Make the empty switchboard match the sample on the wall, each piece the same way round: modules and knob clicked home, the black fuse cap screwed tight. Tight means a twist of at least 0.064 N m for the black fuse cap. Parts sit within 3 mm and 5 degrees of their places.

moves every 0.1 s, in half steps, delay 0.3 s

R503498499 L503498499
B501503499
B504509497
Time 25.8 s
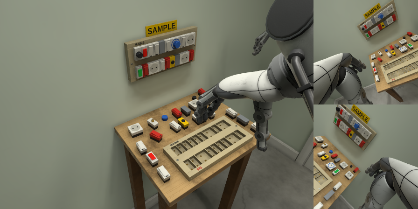C537 R600580423500600500430500571104t509490633i525612635m507613635r489613631e693542448 L535573325500600500570500429103t509510633i525388635m506387635r489387631e548557228

B507518495
B510527493
B514536490
B517543488
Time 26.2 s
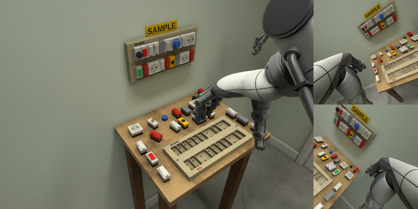C537 R599580422500600500430500572104t509490633i525612635m507613635r489613631e692541447 L534572325500600500570500429103t509510633i525388635m506387635r489387631e546557228

L499500497 B519549486
B522554484
R503498499 B524559483
B525562483
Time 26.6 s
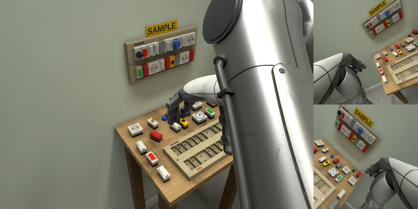C537 R586580418500600500432500574104t509490633i525612635m507613635r489613631e681542440 L517573323500600500568500426103t509510633i525388635m506387635r489387631e529557226

B525563482
B525563482
B525562482
B524559483
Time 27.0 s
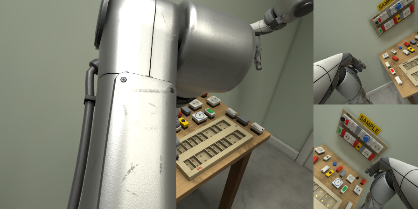C537 R566580412500600500436500577104t509490633i525612635m507613635r489613631e663542430 L493573321500600500564500423103t509510633i525388635m506387635r489387631e500557223

B522556484
B520551486
B517544488
B515537490
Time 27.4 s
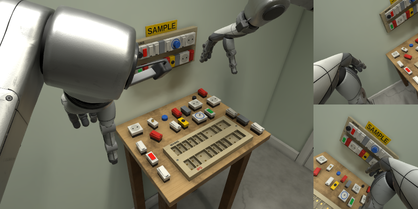C537 R543580407500600500441500581104t509490633i525612635m507613635r489613631e639542418 L465573321500600500559500419103t509510633i525388635m506387635r489387631e462557223

B512529491
B508520494
B504511497
hold
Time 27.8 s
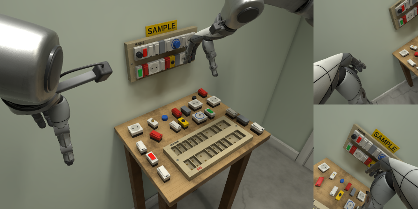C537 R531580405500600500443500582104t509490633i525612635m507613635r489613631e629542414 L450573321500600500557500418103t509510633i525388635m506387635r489387631e447557223

hold
hold
hold
hold
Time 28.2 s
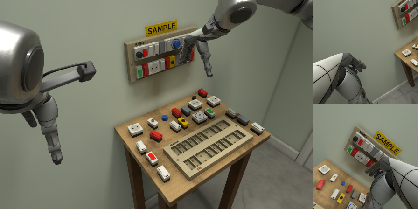C537 R528580405500600500444500583104t509490633i525612635m507613635r489613631e625542412 L447573321500600500556500417103t509510633i525388635m506387635r489387631e440557224

hold
hold
hold
R508514511t500503501i500497501m500497500r500497500
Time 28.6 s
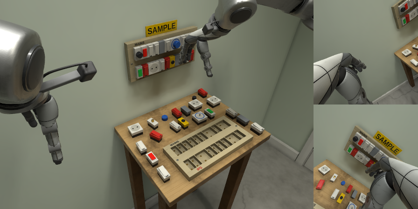C537 R528580405500600500444500583104t509490633i525612635m507613635r489613631e624542412 L446573321500600500556500417103t509510633i525388635m506387635r489387631e440557223

R510532524t501506501i500494501m500493500r500493500
R513548539t501509500i500491500m500491500r500491500
R516560550t502510500i500490499m500490500r500490500
R519566553t502509500i500491499m500490500r500490500
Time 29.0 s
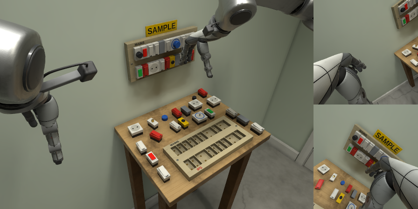C537 R529582407500600500444500583103t509492634i525610635m507611635r489611631e625542412 L447573321500600500556500417103t509510633i525388635m506387635r489387631e440557223

R522570553t502509500i500491500m500489500r500490500
R520568552t502510500m500489500r500489500
R518568551t501504500i500494500m500495500r500495500
R518570551t501504500i500495500m500496500r500496500
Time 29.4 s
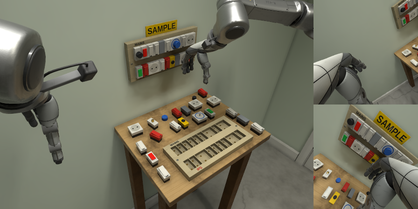C537 R532596417501600500444501583077t511504634i525597635m506598635r489598631e631550414 L447573321500600500556500417103t509510633i525388635m506387635r489387631e440557223

R518572551t500502500i500498500m500499500
R517574545t501513499i500494500m500495499
R515576540501502503500t500501500i500499500m500499500
R514576537t500507500i500495500m500498500
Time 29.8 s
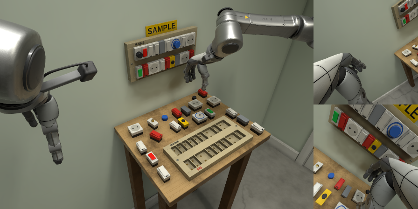C537 R535612429501600500444501583062t512511634i525590635m506589635r489590631e636558415 L447573321500600500556500417103t509510633i525388635m506387635r489387631e440557223

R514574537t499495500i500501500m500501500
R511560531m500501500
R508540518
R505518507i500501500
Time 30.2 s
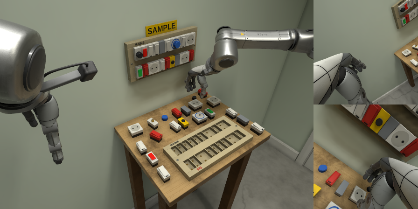C537 R538628438500600499445501583052t513518634i525586635m506587635r489589631e639567415 L447573321500600500556500417103t509510633i525388635m506387635r489387631e440557223

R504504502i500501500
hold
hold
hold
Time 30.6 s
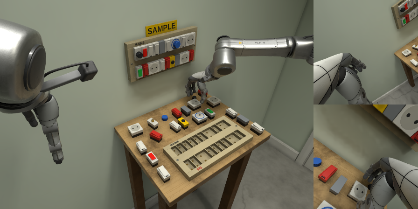C537 R539636442500600500445500583058t513513634i525588635m506588635r489589631e640572415 L447573321500600500556500417103t509510633i525388635m506387635r489387631e440557223

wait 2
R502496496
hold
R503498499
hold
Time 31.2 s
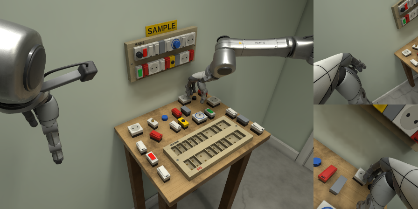C537 R539636442500600500445500583059t513513634i525588635m506588635r489589631e640572415 L447573321500600500556500417103t509510633i525388635m506387635r489387631e440557223

hold
R485488510512504507500
R469482520524506515500
R465500520529508518500
R470522518525508516500
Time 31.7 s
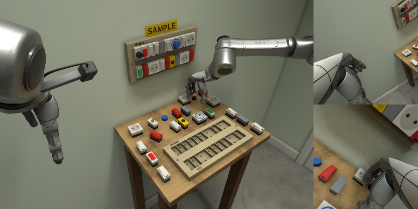C537 R539636442499600501445499584059t512513634i525588635m506588635r489589631e640572415 L447573321500600500556500417103t509510633i525388635m506387635r489387631e440557223

R483520511515504510500
R496508503
R503500499504500502500
hold
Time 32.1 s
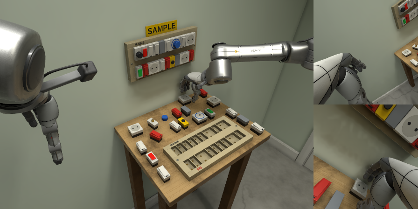C537 R531637447488598519451478584059t512513634i525588635m506588635r489589631e637575415 L447573321500600500556500417103t509510633i525388635m506387635r489387631e440557223

hold
R503516499
R503530499500502500500
R502528501
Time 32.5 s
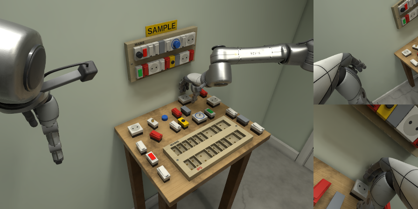C537 R531638447487597521451475584059t512513634i525588635m506588635r489589631e636577415 L447573321500600500556500417103t509510633i525388635m506387635r489387631e440557223

R502516496
R509508487
R517504477
R520502472
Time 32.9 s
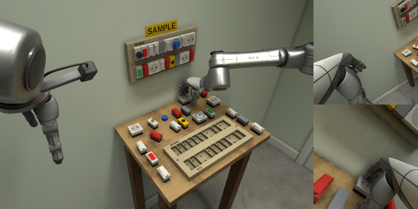C537 R531643448488597521452475584059t512513634i525588635m506589635r489589631e636580415 L447573321500600500556500417103t509510633i525388635m506387635r489387631e440557223

R520502472m500496500
R521502473
R519500476496500498500m500495500
R509484491487500491500
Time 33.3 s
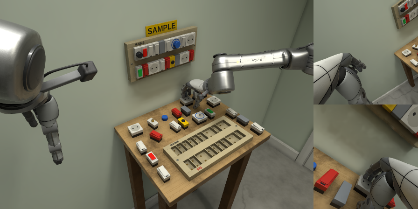C537 R534643443487597522452475584060t512513634i525588635m506591635r489589631e638580414 L447573321500600500556500417103t509510633i525388635m506387635r489387631e440557223

R496468512475500484500m500495500
R483462527470500484500m500499500
R481468531474500486500m500501500
R490480519484500491500m500502500
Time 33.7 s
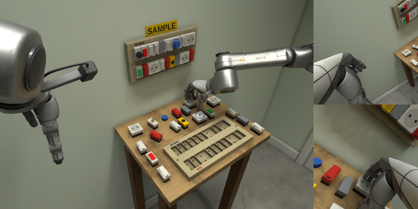C537 R536640441493599513451485586058t512513634i525588635m506586635r489589631e638576415 L447573321500600500556500417103t509510633i525388635m506387635r489387631e440557223

R499490506
R503496499499500502500
hold
R503504499t500502500i500498500m500498500r500498500
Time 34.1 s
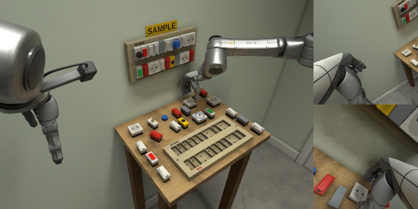C537 R533636445500600500450500587059t512513634i525588635m507588635r489589631e633572415 L446573321500600500556500417103t509510633i525388635m506387635r489387631e440557223

R502524501t501505500i500495500m500495500r500495500
R500540500500502500500i500495500r500495500
R502534501t501505500i500495500m500495500r500495500
R503516499t501504500i500495500m500495500r500495500
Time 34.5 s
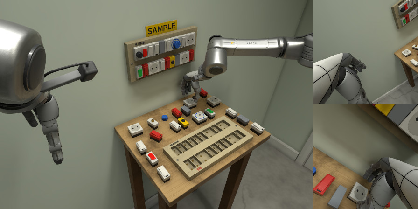C537 R533637445500600500450500587057t513514634i525587635m507587635r489588631e633573415 L447573321500600500556500417103t509510633i525388635m506387635r489387631e440557223

R504504497t500499500i500495500m500495500r500495500
Ri500495500m500495500r500495500
R503500499i500495500m500501500r500495500
Ri500495500r500495500
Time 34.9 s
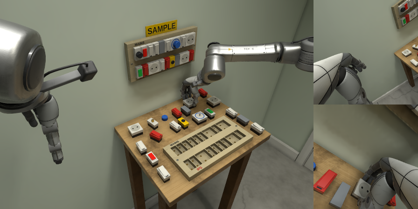C537 R533643445500600500451500587045t513519634i525580635m506580635r489581631e632576415 L447573321500600500556500417103t509510633i525388635m506387635r489387631e440557223

R503496499t500506500i500498500m500498500r500495500
R503488499t502520497i499492498m500493498r500498499
R505466496500498500500t503532493i499486496m500490497r500496499
R508446489t503534491i498483494m500491497r500495498
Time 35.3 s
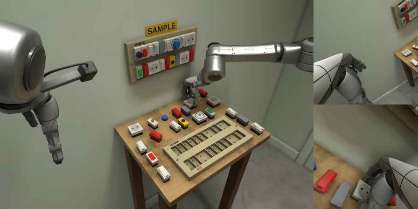C537 R533643445500600500451500587046t513516634i525576636m506580635r489576632e632576415 L447573321500600500556500417103t509510633i525388635m506387635r489387631e440557223

R524436468502496501500t503534491i498481495m500490498
R542436443t503534491i498481495
R557452428500496500500t503534491
R561472421498496499500t503534491
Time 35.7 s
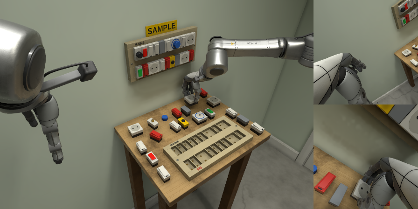C537 R534635443500600500450500587040t513519634i524576635m507576635r489576631e634573415 L447573321500600500556500417103t509510633i525388635m506387635r489387631e440557223

R562488418t503534490r500496499
R562498415498496499500t503534490m499489496r500497500
R562510415t503534490
R561518420496496498500t503533491i498480494
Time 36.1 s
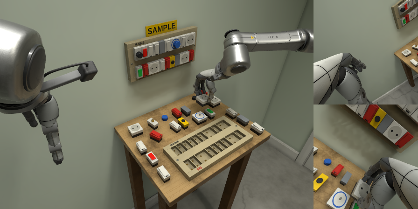C537 R546627427499600501447499585040t513520634i525576636m507576636r489574631e646566414 L447573321500600500556500417103t509510633i525388635m506387635r489387631e440557223

R548518435496496498500t502533491r500497499
R533516456t502533491
R517508477t502533490i499480494
R506502492t502533490r500498500
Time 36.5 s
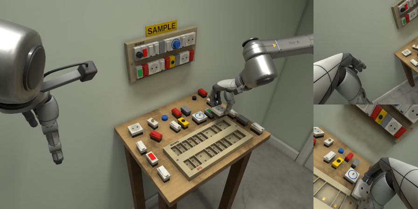C537 R559629410499600501445499584040t514520634i524576636m506576636r489574631e656564411 L447573321500600500556500417103t509510633i525388635m506387635r489387631e440557223

Rt502533490
Rt502533491
R501500498501498498500t502533491
R501502498504498497500t502533491
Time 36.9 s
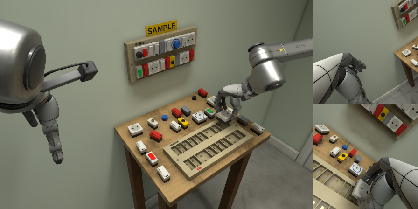C537 R562631406499600500445500583040t514520634i525576636m506576636r489573631e659564410 L447573321500600500556500417103t509510633i525388635m506387635r489387631e440557223

R499504497506500494500t502533491
R499504497506500492500t502533491
R499506497506500494500t502533491
R501518498504500497500t502533491
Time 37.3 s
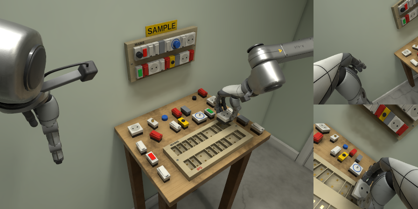C537 R562631406501600501444499583040t514520634i525576636m506576636r489573631e658565411 L447573321500600500556500417103t509510633i525388635m506387635r489387631e440557223

R503528499t502533491
R503528499t502533491
R501522498t502533491
R501522498t502533491
